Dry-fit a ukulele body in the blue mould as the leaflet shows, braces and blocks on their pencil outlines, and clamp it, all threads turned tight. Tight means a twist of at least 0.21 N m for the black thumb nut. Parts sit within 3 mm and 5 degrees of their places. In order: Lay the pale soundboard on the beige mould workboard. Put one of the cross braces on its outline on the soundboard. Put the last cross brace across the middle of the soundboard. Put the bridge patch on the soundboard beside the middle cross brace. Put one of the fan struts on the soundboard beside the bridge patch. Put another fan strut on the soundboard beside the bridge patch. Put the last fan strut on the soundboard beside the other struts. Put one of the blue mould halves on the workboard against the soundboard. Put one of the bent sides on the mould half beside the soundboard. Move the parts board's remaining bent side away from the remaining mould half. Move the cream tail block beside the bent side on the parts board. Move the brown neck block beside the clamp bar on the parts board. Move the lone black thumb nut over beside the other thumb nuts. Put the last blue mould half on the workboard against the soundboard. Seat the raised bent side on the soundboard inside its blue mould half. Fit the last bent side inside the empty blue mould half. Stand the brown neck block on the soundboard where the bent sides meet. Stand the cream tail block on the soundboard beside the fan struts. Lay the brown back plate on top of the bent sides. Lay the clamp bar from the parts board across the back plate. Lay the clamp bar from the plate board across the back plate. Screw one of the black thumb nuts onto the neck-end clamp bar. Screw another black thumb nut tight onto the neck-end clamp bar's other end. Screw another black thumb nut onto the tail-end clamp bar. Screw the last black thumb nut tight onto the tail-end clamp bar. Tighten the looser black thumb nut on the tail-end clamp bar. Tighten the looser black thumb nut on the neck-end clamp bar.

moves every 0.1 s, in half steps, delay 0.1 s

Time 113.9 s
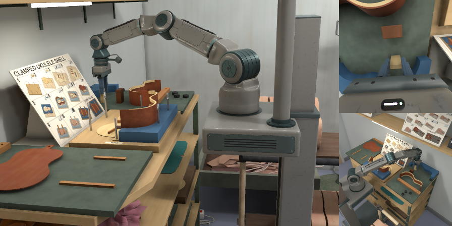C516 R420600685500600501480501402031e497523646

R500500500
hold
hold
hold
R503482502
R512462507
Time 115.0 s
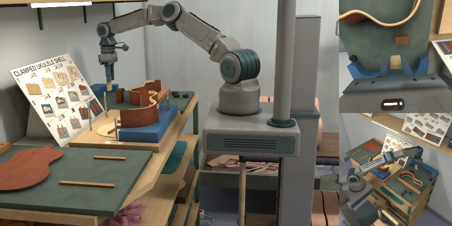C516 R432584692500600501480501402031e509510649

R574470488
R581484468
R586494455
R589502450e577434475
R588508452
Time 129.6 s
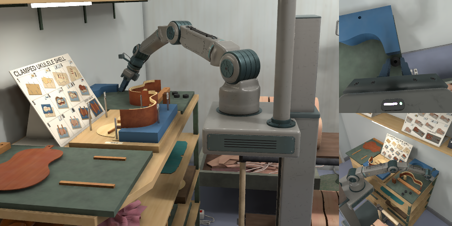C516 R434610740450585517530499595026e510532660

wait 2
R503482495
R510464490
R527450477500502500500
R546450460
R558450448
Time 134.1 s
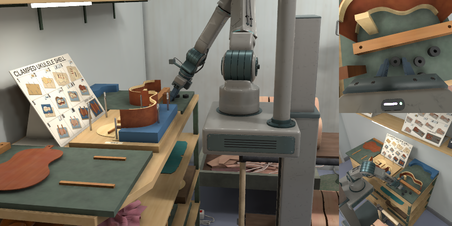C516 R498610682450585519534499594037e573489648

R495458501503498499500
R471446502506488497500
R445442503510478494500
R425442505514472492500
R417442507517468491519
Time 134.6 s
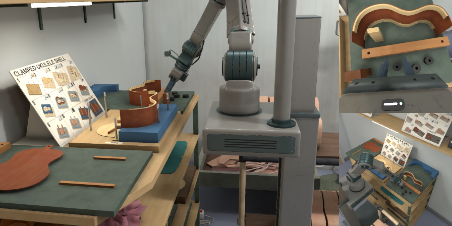C516 R490598683451585518523493597037e557477635

R413442507518466489500
R411446506518466489500e433490468
R405462508519462490500e442504489
R402482510519460490500
R397502507518460489500
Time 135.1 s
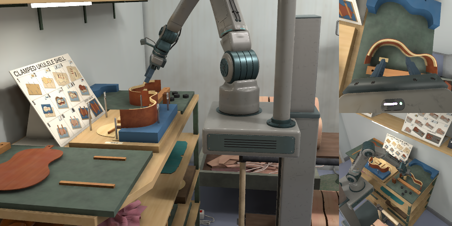C516 R465585685453587516488476596056e537476629

R395512506519458490500
R398518508518458492500
R398518508518460492500
R397518507518458492500
R397518507518458492500
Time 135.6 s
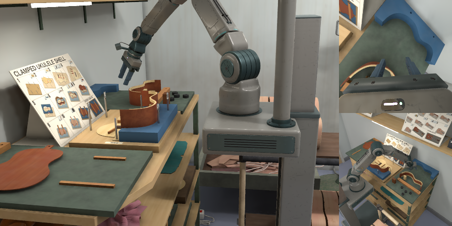C516 R437588687456589513450464578056e518489635

R398518508518458492500
R398518508518458492500e437572521
R398518508517458494500
R400518509517460494500
R403518508516460493500
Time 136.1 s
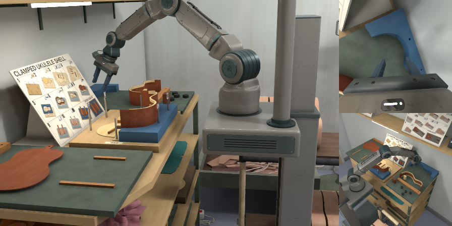C516 R408593690459590510421459545056e499510640

R409516505515464495500
R431510507511472497500
R456504504507482500500
R479500504504492500500
R493500500502498501500
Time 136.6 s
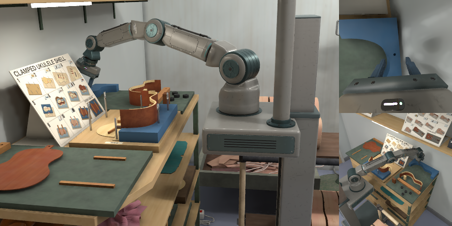C516 R390597691461592508410460518056e487533639

hold
hold
hold
hold
R502512501
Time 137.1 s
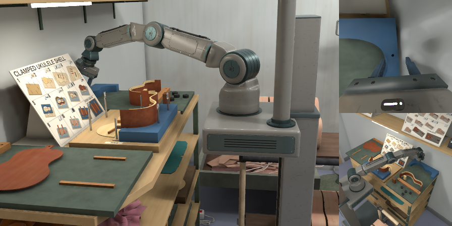C516 R390597691460591509410459518056e487532639

R502526501
R500538500
R500538500
R500532500
R500522500
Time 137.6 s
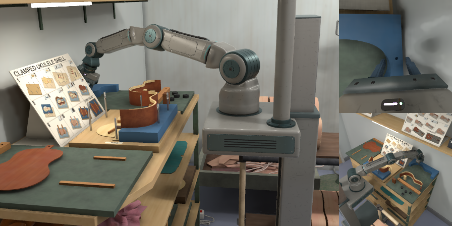C516 R390606692460591509410459518056e486536640

R500510500
hold
hold
hold
R500500500500500500460
R500500500500500500460
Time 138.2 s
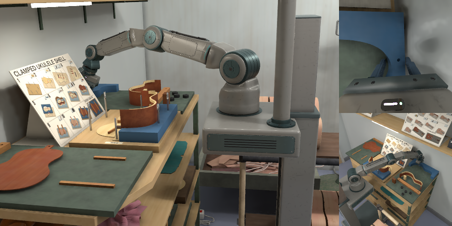C516 R390607692460591509410459518056e486536640

R500500500500500500460
R501502498499500502490
R498502499501500503490
R498502499501502503490
hold
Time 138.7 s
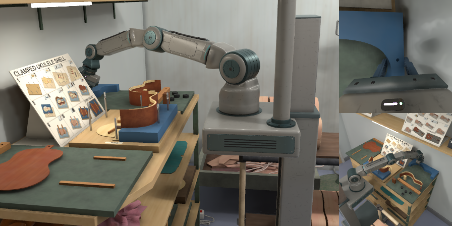C516 R390607692461592509410460517048e486536640

hold
hold
hold
R510502499
R524502495
R536504493
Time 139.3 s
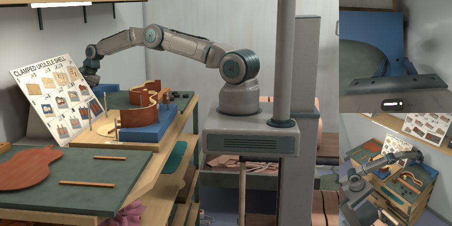C516 R392606691461592509410460517048e488532640

R542504492
R544504491
R547504490
R547504490
R546504492
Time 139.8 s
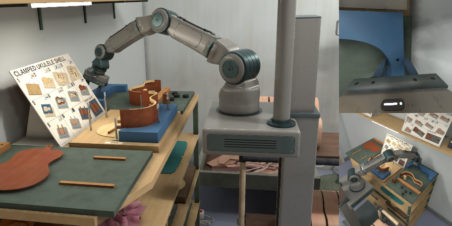C516 R404606688460591509410459517048e496517642

R546504492499500502500
R546504492
R547504490
R546504492
R546504492e534472508
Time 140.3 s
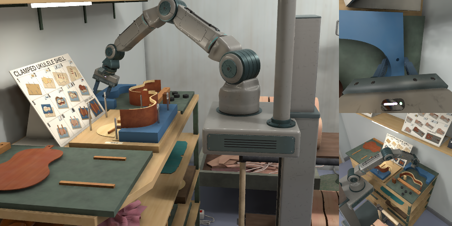C516 R416606686460591509410459517048e504507642

R543504493e533476510
R534504494
R524504495
hold
hold
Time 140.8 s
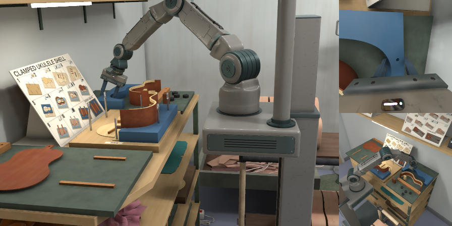C516 R423606685461591509410460517047e509503643

hold
R502506501499502502512
hold
hold
hold
hold
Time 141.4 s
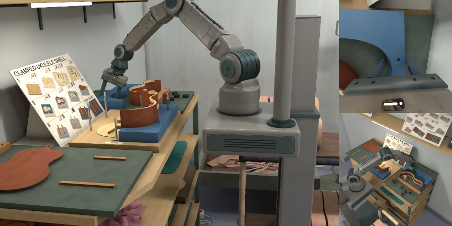C516 R424607685460591509410459518059e509503643

R500498500
hold
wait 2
R500480500
R500460500
R503448506499500497500
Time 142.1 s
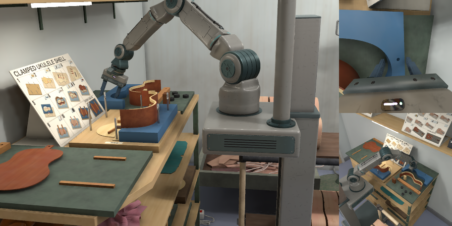C516 R424605685460591509411459518059e510502643

R506452517498500492500
R514470536497500482500
R521490551494500474537
R526502563493500468500
R525508568494500466500
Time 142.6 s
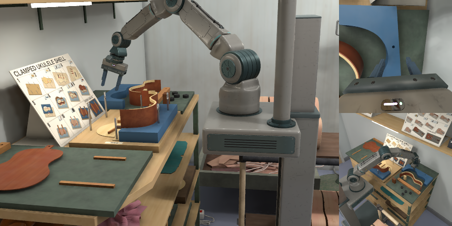C516 R427596694474597505405474519074e506506644

R526512563496500467500
R523514552495500472500
R517516535497500482500
R510518519499500490500
R504512509500500496500
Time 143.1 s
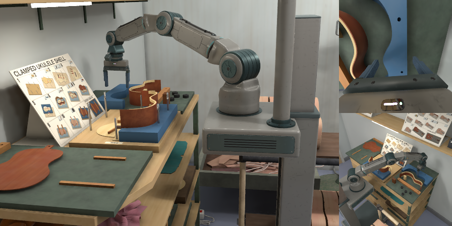C516 R433599707498600500402498520096e498526649

hold
R500500500
hold
R500502500
R500512500
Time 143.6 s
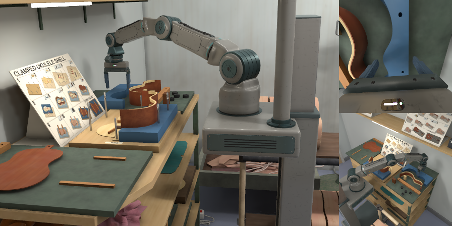C516 R434600708499600501402499520096e498527649

R500524500498500499500
R500532500
R500534500
R501528498
R500518500
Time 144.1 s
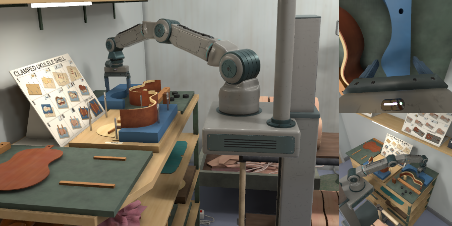C516 R434607708500600500402500520096e497530650

R500508500
hold
hold
R500500500500500500460
R500500500500500500460
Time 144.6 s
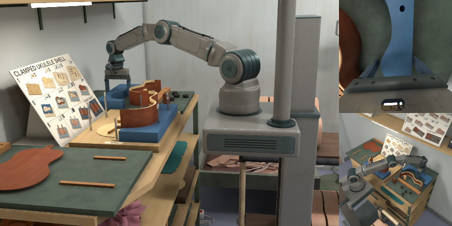C516 R434609708500600500402500520085e497531650

R500500500500500500460
R500500500500500500490
R500500500500500500490
R500500500500500500490
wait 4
R500480500
R500458500
R498434499
